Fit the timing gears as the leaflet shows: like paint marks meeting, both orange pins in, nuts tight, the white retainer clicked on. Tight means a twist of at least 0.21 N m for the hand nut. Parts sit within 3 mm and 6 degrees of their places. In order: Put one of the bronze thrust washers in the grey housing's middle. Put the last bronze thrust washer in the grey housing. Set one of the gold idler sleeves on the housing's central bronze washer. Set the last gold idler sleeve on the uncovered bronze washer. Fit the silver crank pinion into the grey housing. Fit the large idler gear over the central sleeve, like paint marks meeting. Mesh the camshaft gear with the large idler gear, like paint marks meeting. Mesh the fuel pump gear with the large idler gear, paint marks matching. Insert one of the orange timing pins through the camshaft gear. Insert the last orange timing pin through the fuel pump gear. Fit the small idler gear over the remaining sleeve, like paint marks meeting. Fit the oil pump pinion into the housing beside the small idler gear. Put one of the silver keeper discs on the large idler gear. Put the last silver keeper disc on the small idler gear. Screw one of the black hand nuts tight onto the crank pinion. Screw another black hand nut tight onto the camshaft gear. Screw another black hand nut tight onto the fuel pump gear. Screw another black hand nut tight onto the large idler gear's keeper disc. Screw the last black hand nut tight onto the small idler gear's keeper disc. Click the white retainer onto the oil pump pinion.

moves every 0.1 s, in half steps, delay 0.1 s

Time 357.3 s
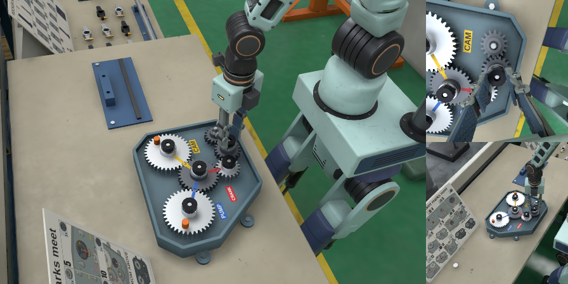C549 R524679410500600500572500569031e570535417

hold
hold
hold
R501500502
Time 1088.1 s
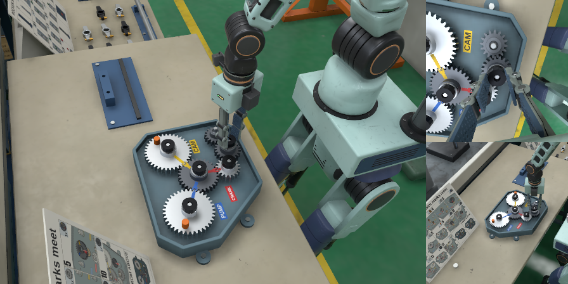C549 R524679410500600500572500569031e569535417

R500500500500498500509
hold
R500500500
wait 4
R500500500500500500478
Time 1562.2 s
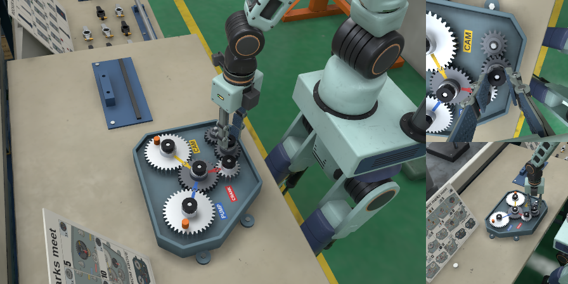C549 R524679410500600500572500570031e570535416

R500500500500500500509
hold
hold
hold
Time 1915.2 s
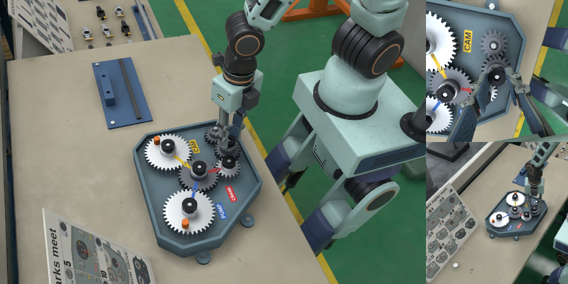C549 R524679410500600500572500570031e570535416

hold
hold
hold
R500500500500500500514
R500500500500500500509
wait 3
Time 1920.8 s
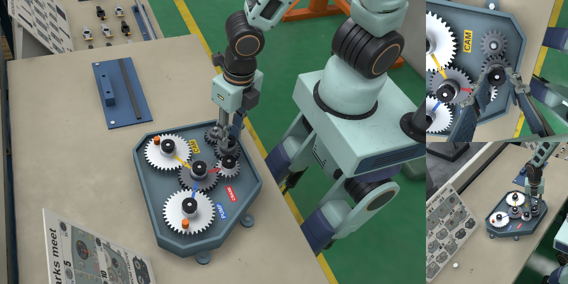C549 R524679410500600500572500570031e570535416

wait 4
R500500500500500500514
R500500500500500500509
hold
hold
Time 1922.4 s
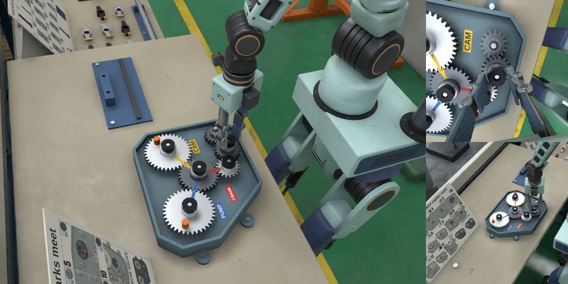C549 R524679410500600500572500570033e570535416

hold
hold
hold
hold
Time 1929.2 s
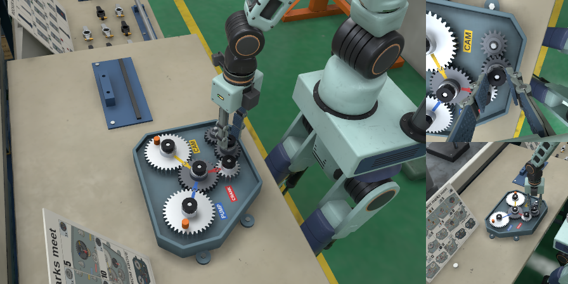C549 R524679410500600500572500570038e570535416

hold
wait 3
R500500500500500500478
hold
hold
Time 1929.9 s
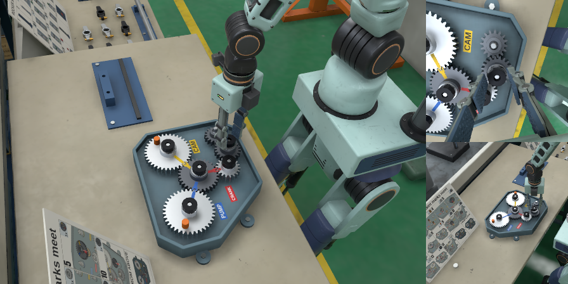C549 R524679410500600500572500570036e570535416

hold
hold
hold
hold
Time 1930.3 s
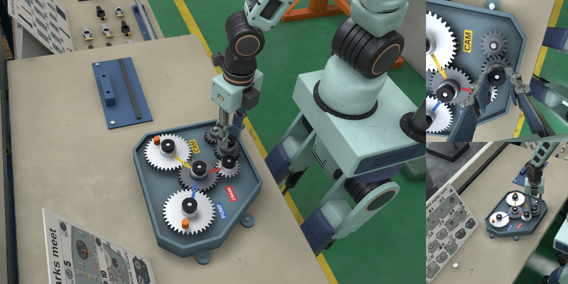C549 R524679410500600500572500570031e570535416

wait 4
R500500500500500500514
R500500500500500500509
hold
hold
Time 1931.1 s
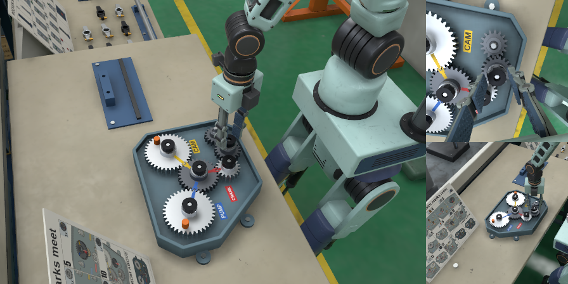C549 R524679410500600500572500570040e570535416

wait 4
R500500500500500500478
hold
hold
hold
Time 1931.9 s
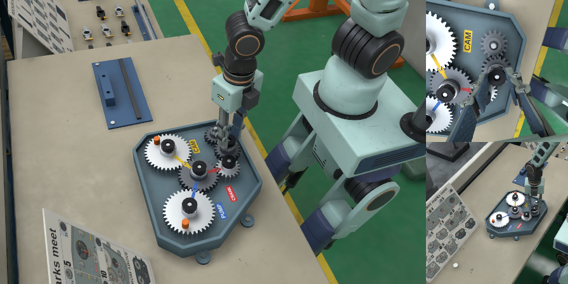C549 R524679410500600500572500570032e570535416

hold
hold
hold
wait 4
R500500500500500500515
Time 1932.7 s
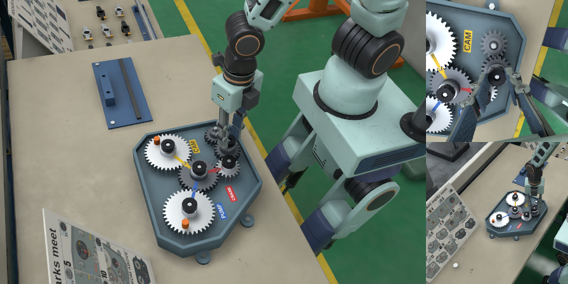C549 R524679410500600500572500570031e570535416

R500500500500500500509
hold
hold
hold
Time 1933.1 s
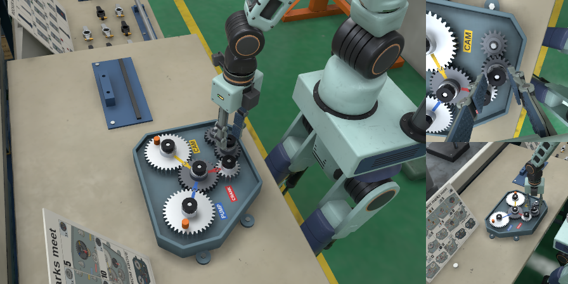C549 R524679410500600500572500570041e570535416

hold
hold
hold
R500500500500500500478
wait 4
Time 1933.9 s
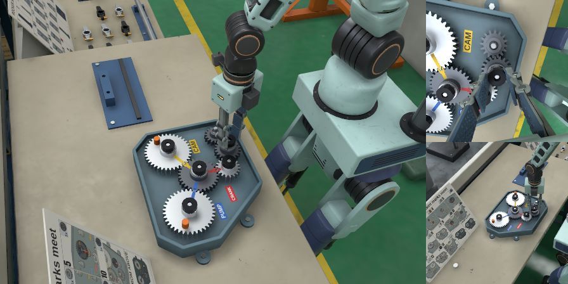C549 R524679410500600500572500570032e570535416

hold
hold
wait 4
R500500500500500500514
R500500500500500500509
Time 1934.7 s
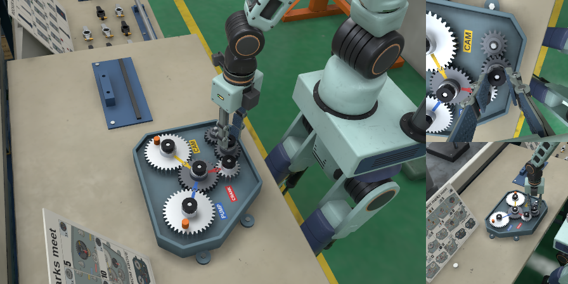C549 R524679410500600500572500570031e570535416

hold
hold
hold
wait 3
R500500500500500500478
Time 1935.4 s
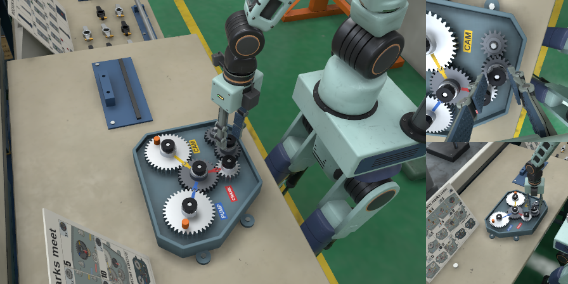C549 R524679410500600500572500570040e570535416

hold
hold
hold
hold
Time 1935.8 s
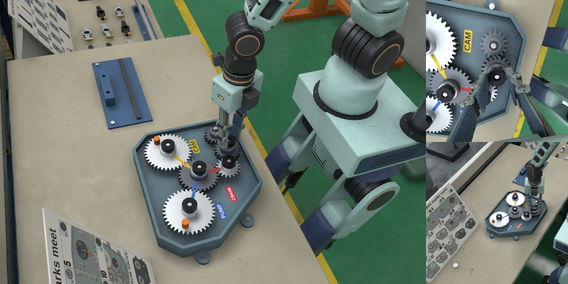C549 R524679410500600500572500570032e570535416

hold
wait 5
R500500500500500500515
R500500500500500500509
hold
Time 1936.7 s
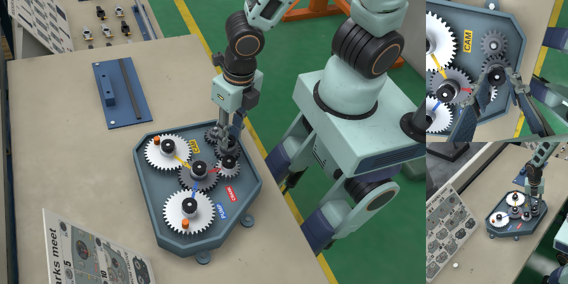C549 R524679410500600500572500570033e570535416

hold
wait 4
R500500500500500500478
hold
hold
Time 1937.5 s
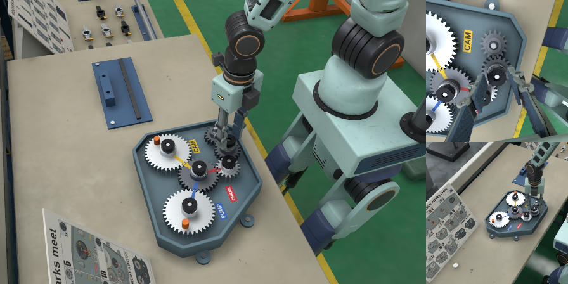C549 R524679410500600500572500570040e570535416

hold
hold
hold
hold
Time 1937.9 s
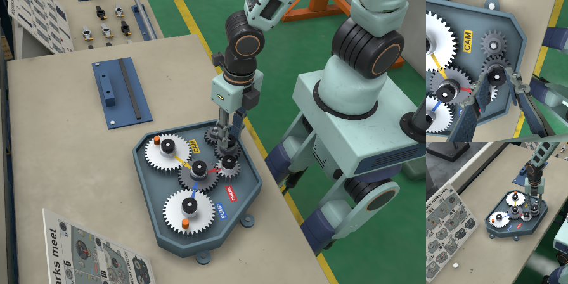C549 R524679410500600500572500570031e570535416

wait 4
R500500500500500500514
R500500500500500500509
hold
hold
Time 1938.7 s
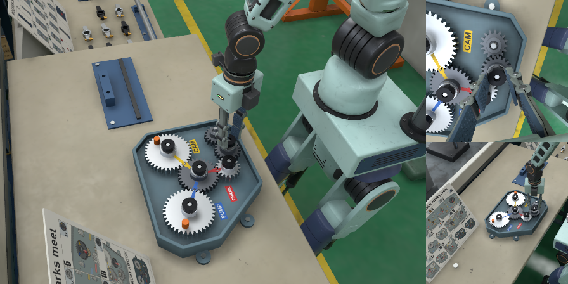C549 R524679410500600500572500570037e570535416

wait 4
R500500500500500500478
hold
hold
hold
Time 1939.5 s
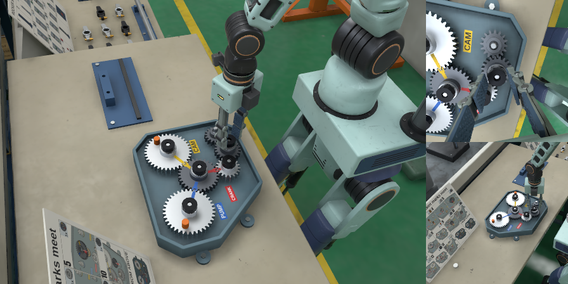C549 R524679410500600500572500570034e570535416

hold
hold
hold
hold
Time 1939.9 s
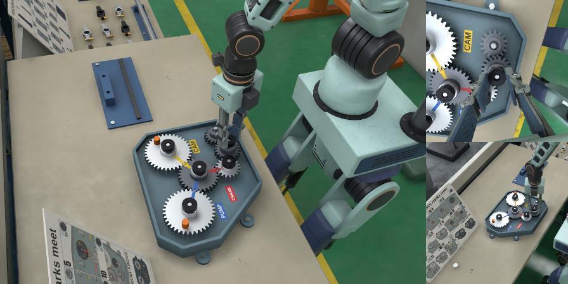C549 R524679410500600500572500570031e570535416

hold
hold
hold
R500500500500500500514
R500500500500500500509
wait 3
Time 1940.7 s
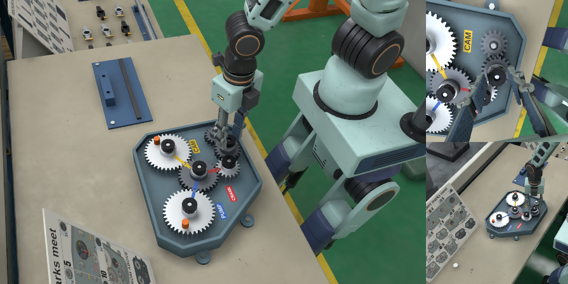C549 R524679410500600500572500570040e570535416

hold
hold
hold
R500500500500500500478
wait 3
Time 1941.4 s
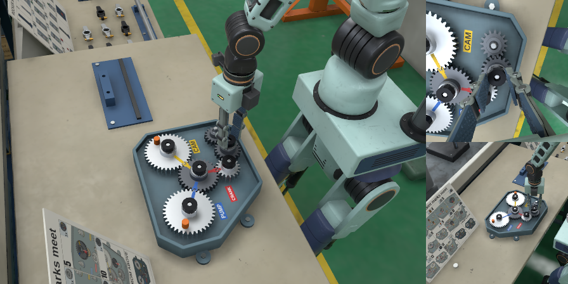C549 R524679410500600500572500570032e570535416

hold
hold
hold
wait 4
R500500500500500500514
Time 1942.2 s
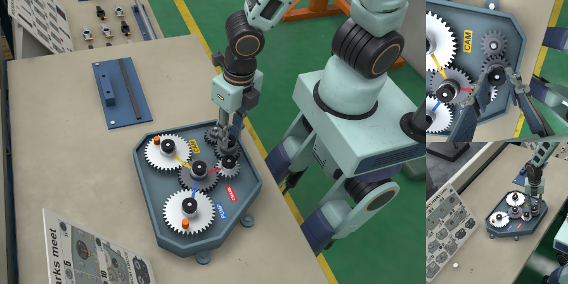C549 R524679410500600500572500570031e570535416

R500500500500500500509
hold
hold
hold
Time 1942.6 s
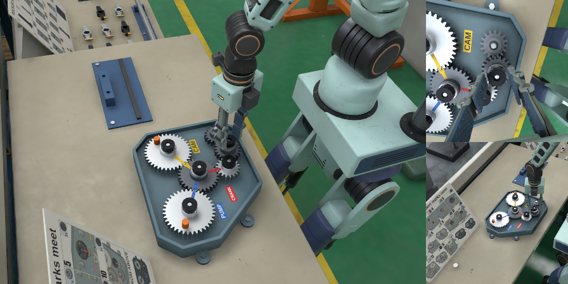C549 R524679410500600500572500570041e570535416

hold
hold
hold
R500500500500500500478
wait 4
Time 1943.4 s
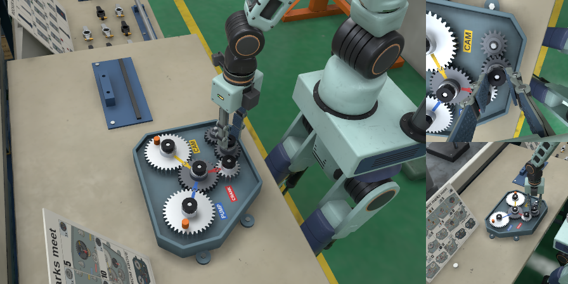C549 R524679410500600500572500570032e570535416

hold
hold
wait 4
R500500500500500500515
R500500500500500500509
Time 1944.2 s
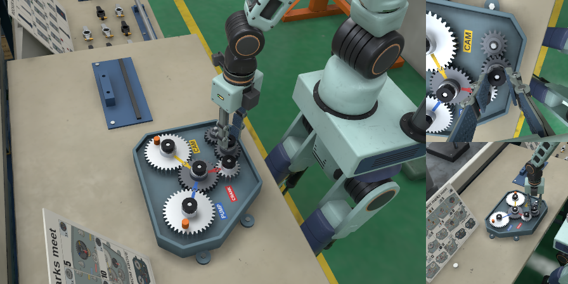C549 R524679410500600500572500570031e570535416

hold
hold
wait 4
R500500500500500500478
hold
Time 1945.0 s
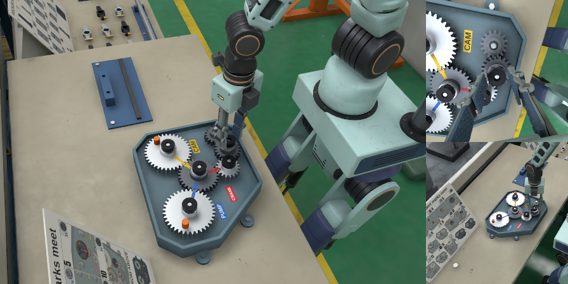C549 R524679410500600500572500570040e570535416

hold
hold
hold
hold
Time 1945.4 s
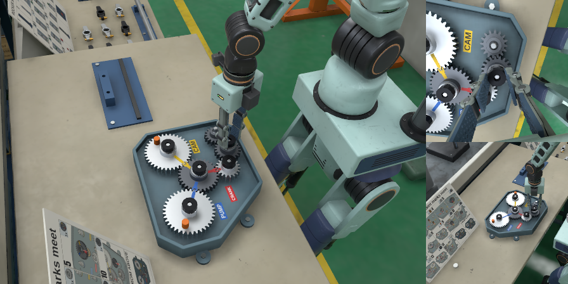C549 R524679410500600500572500570032e570535416

hold
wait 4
R500500500500500500514
R500500500500500500509
hold
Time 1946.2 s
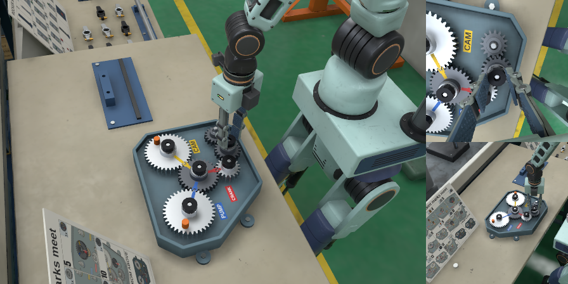C549 R524679410500600500572500570037e570535416

hold
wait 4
R500500500500500500478
hold
hold
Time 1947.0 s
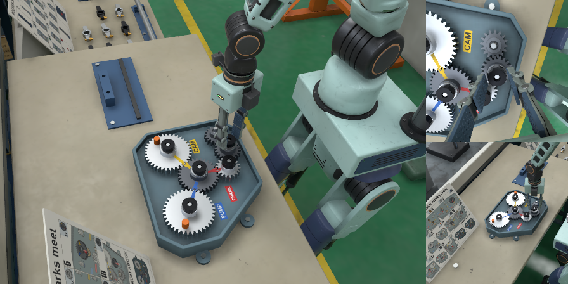C549 R524679410500600500572500570035e570535416

hold
hold
hold
hold
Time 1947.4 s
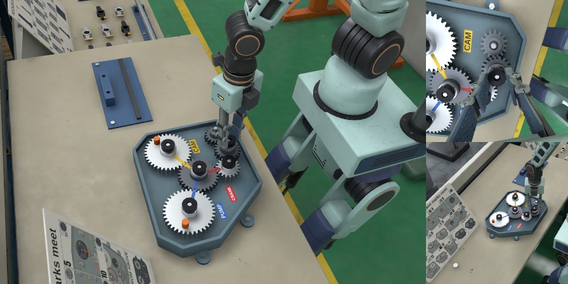C549 R524679410500600500572500570031e570535416

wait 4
R500500500500500500514
R500500500500500500509
hold
hold
hold
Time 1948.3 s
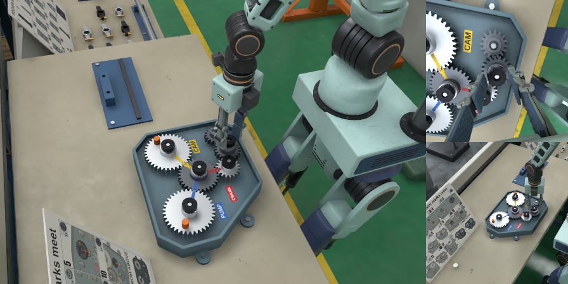C549 R524679410500600500572500570040e570535416

hold
hold
hold
R500500500500500500478
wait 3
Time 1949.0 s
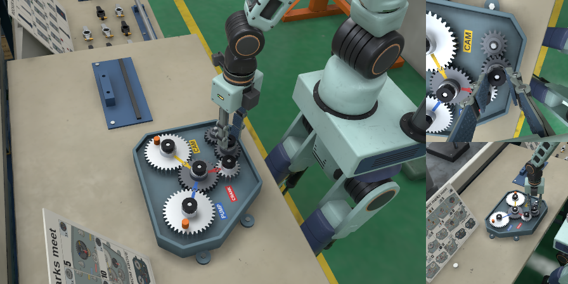C549 R524679410500600500572500570032e570535417

hold
hold
hold
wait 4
R500500500500500500515
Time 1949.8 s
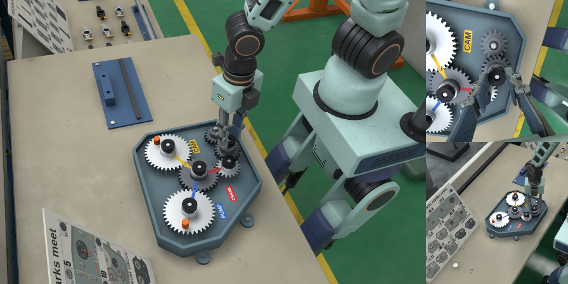C549 R524679410500600500572500570031e570535416

R500500500500500500509
hold
hold
hold
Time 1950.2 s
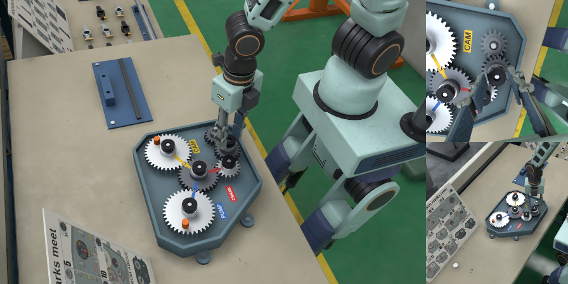C549 R524679410500600500572500570040e570535416

hold
hold
hold
R500500500500500500478
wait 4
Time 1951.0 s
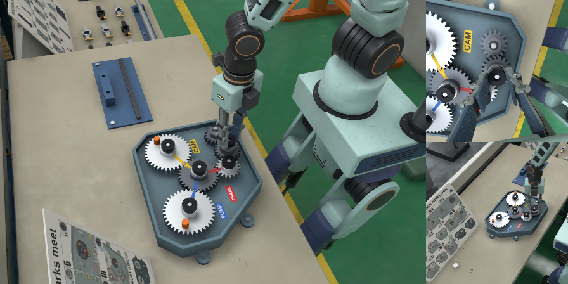C549 R524679410500600500572500570032e570535416

hold
hold
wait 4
R500500500500500500515
R500500500500500500509
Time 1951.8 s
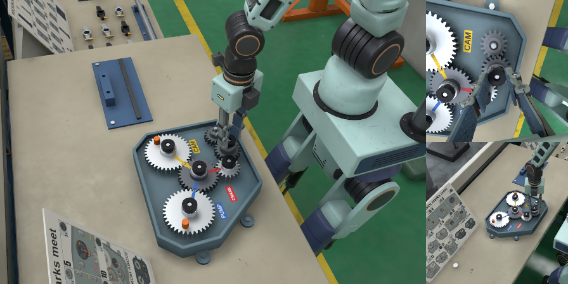C549 R524679410500600500572500570031e570535416

hold
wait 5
R500500500500500500478
hold
hold
